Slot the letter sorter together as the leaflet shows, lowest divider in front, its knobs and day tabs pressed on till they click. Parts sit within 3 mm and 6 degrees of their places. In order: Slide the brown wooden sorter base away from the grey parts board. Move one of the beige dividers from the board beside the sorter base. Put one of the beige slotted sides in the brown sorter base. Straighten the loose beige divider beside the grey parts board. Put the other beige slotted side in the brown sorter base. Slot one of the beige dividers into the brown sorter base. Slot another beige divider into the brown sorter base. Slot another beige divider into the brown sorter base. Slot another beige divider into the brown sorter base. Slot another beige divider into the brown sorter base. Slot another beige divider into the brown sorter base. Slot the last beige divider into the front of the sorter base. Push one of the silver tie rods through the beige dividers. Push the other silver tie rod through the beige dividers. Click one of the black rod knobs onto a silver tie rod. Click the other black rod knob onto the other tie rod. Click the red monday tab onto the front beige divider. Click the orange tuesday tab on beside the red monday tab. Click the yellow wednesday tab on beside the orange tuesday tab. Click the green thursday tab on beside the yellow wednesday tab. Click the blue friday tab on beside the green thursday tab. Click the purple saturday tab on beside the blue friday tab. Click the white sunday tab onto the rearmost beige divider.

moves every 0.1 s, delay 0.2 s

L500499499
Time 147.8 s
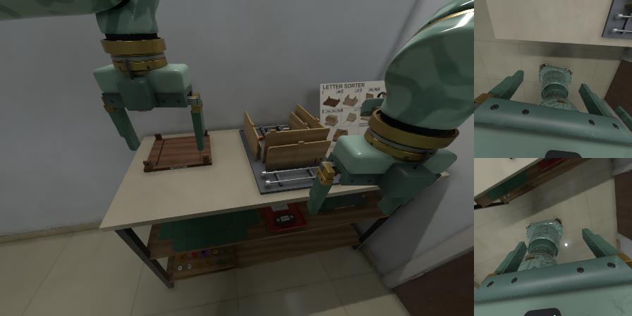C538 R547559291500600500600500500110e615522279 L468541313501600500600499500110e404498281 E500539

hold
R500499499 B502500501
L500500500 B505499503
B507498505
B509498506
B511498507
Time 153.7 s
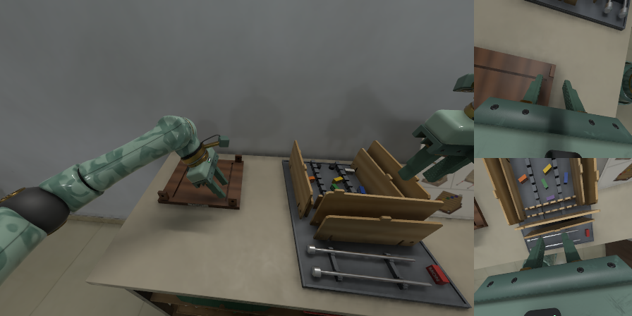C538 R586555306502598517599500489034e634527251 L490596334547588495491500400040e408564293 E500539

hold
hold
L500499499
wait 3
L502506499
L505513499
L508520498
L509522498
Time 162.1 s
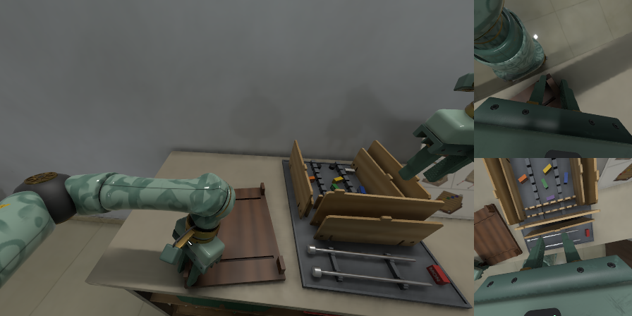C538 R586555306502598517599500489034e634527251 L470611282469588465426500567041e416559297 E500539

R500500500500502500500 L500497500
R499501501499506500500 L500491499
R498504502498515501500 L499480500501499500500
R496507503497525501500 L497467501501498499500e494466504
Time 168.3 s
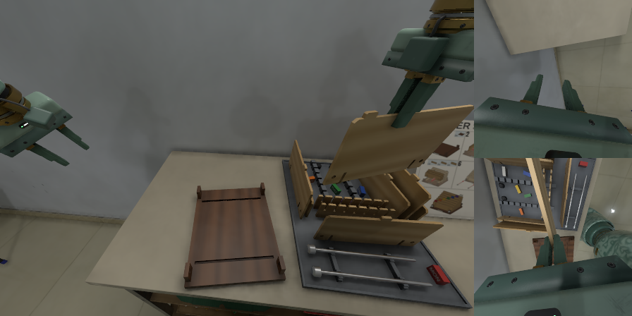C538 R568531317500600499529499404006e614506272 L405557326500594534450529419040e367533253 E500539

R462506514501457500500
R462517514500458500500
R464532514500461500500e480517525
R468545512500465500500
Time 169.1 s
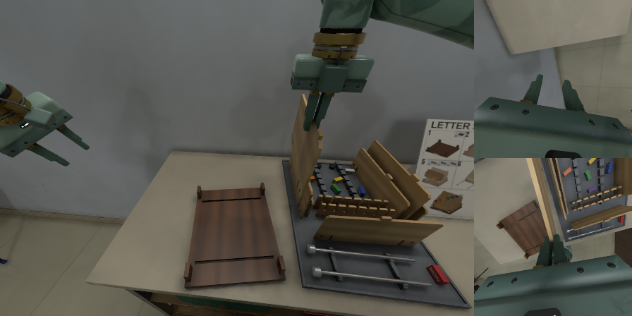C538 R538544329501600500599500484006e595508288 L405557326500594534450529419040e367533253 E500539

R500558499
R500550499
R500535499
R500521499
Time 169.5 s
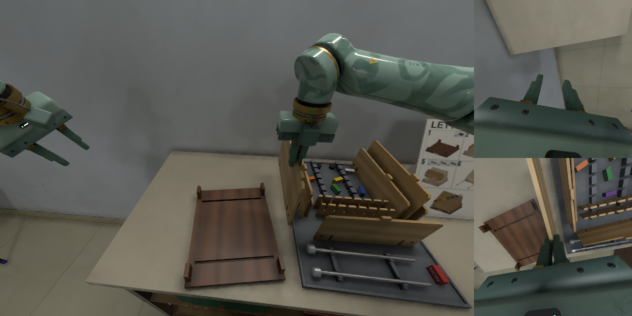C538 R537570329500600500600500490006e598523292 L405557326500594534450529419040e367533253 E500539

R500509499
hold
hold
hold
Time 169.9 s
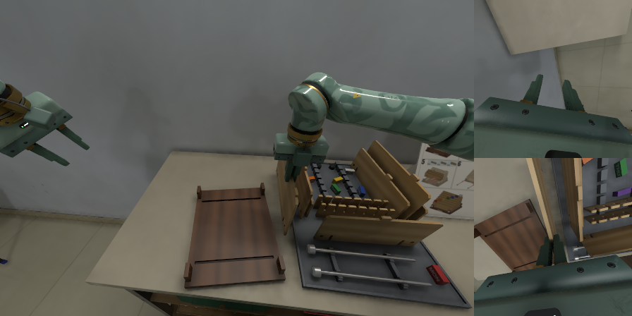C538 R537581329500600500600500490006e599529293 L405557326500594534450529419040e367533253 E500539

hold
hold
hold
R500498499
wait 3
R500500499
R500502499
R500503499e500507501
R500504500e500507501
R500505500
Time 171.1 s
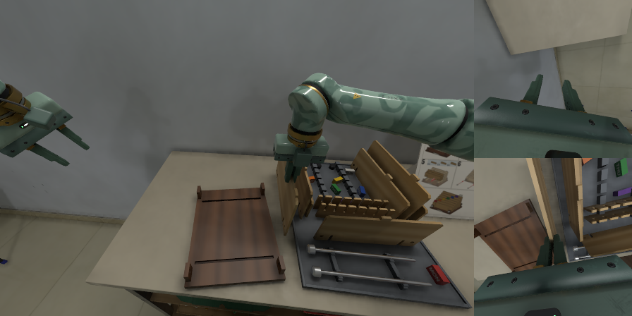C538 R537582329500600500600500490006e599530293 L405557326500594534450529419040e367533253 E500539

R500505500
R500505499
R501505499501500500500
R501504499
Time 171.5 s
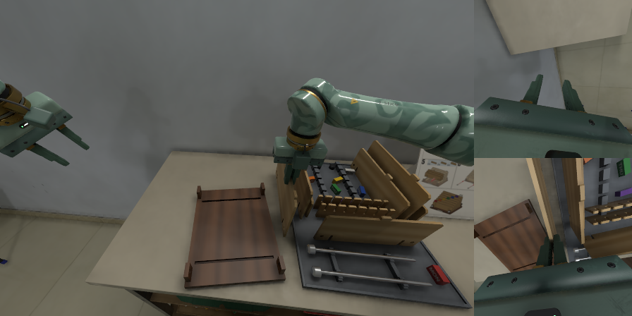C538 R537584329500600500600500490006e599532293 L405557326500594534450529419040e367533253 E500539

R500499499
hold
hold
hold
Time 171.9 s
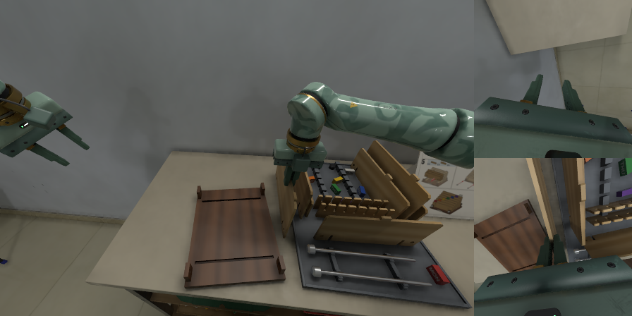C538 R537585329500600500600500490006e599533293 L405557326500594534450529419040e367533253 E500539

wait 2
R500499500500500500510
R500499500500500500508
L500499499500500500460
R500496499 L503500499499499499500
R500490499 L507501498496497496500
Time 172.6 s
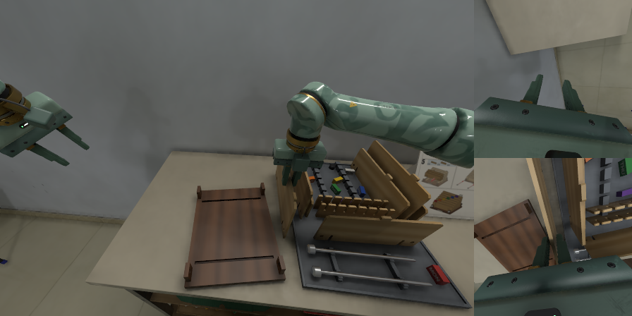C538 R537585329500600500600500490014e599533293 L405557326500594534450529419040e367533253 E500539

R504479499500502500500 L515503496491495491500
R509468499500507500513 L524506493487492486500
R520472499500518500500 L534508491483490480500
R534488499500530500500 L541508490480489475500
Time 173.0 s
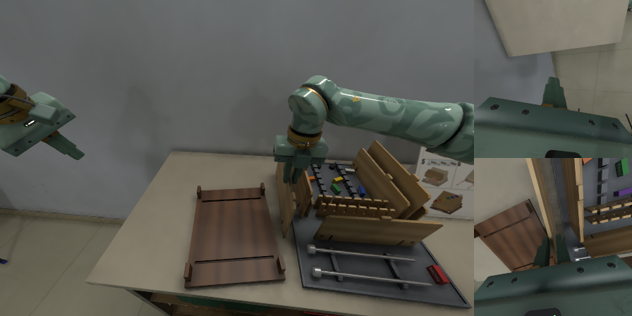C538 R537581329500600500599500489014e600530293 L408558326505596528455527415000e368532255 E500539

R544503499500538500500 L545507490479489472500
R547512498499541500500 L546507491480489471500
R547516498499542500500 L543506492483491471500
R546519498500541500500 L537504493487493473500
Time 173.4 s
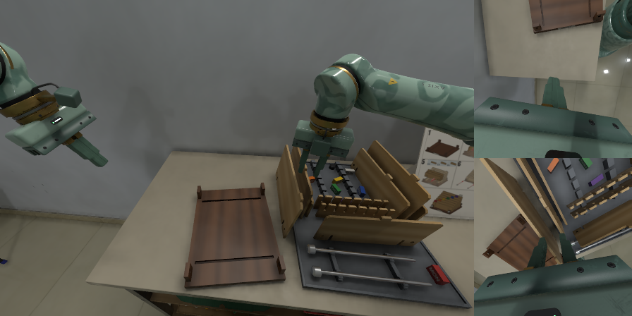C538 R550575329500600501588501453027e608528287 L424561322534594505476514404000e370533261 E500539

R546519498500541500500 L528501495492495480500
R546518498500541500500 L518500496495497486500
R544517499500539500500 L510500498498498492500
R539516499500535500500
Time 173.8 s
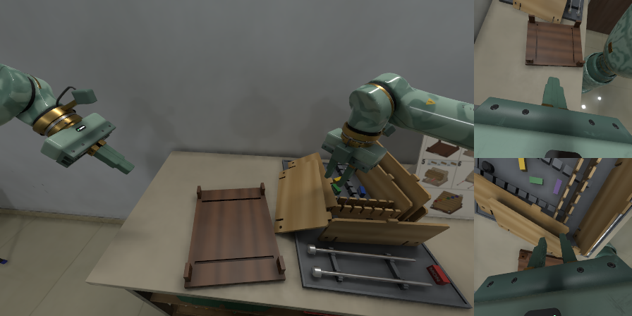C538 R569582328500600500546500411027e619534277 L439563320565576494489501401000e370538261 E500539

R530512499499527500500
R520508499500518499500
R511504500500509499500
R504501499500503500500
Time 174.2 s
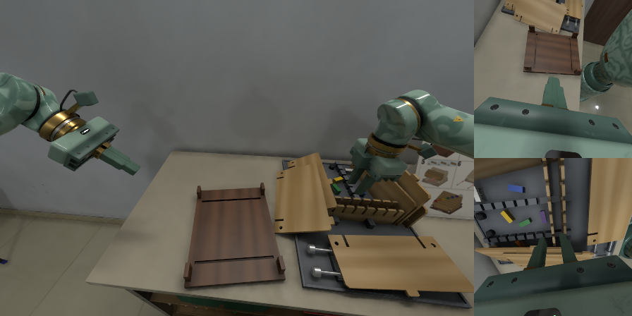C538 R585589328499600499498499400027e626539268 L442563320571571494491500400000e370540261 E500539

hold
hold
R499500500
R499505500
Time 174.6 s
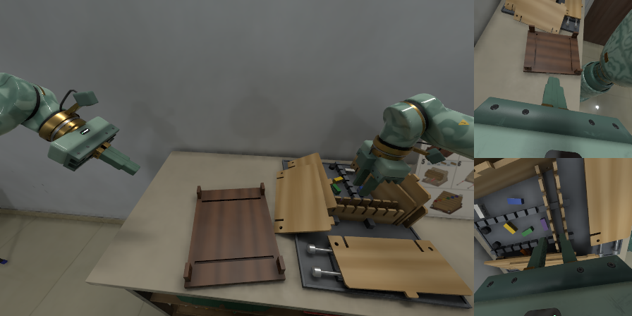C538 R588590328499600500490499401027e627540267 L442563320570571494491500400000e370540261 E500539

R499512499
R499519498
R499523499
R499523499
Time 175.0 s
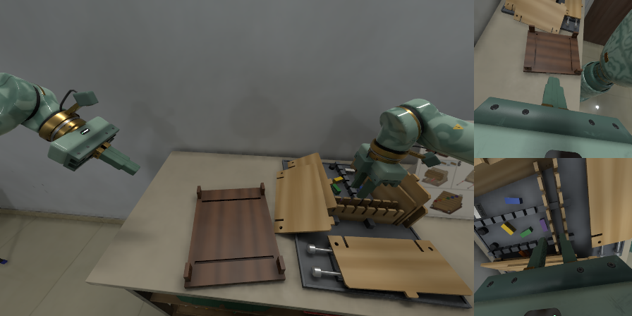C538 R588593328500600499490499401027e627541267 L442563320570571494491500400000e370540261 E500539

R500521499
R500517499
R500513500501501500500
R500507500
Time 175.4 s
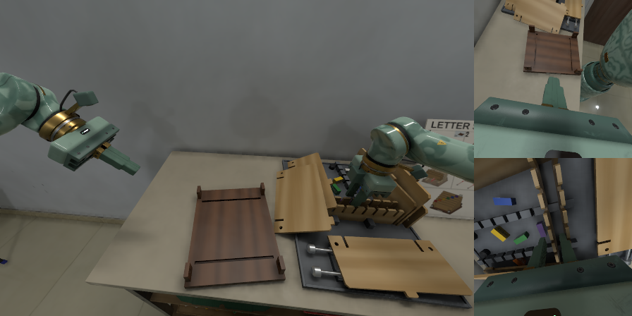C538 R588604327500600499490499401027e627545267 L442563320570571494491500400000e370540261 E500539

hold
hold
R500500499500500500474
hold
hold
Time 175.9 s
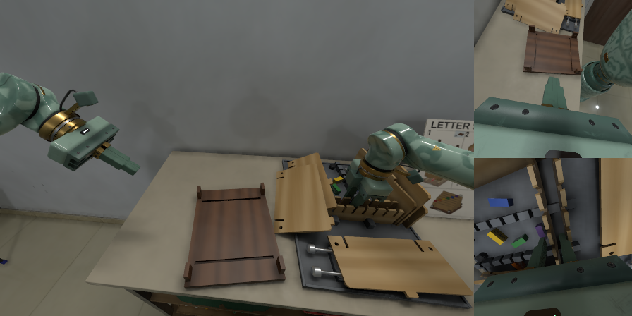C538 R588606327500600500489500401027e627546267 L442563320570571494491500400000e370540261 E500539

hold
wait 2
R500493500
R500484499
R499469499
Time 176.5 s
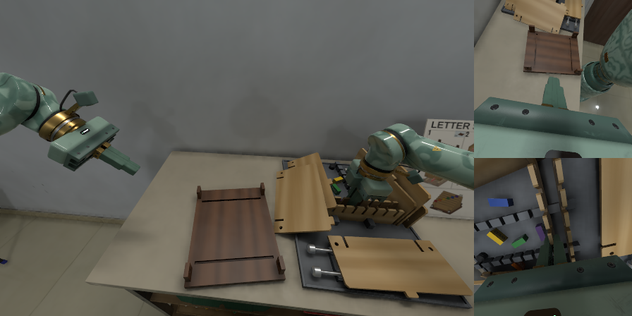C538 R588606327500600500489500401005e627546267 L442563320570571494491500400000e370540261 E500539

R499455499
R500444499
R499439499
R494437500500499500500
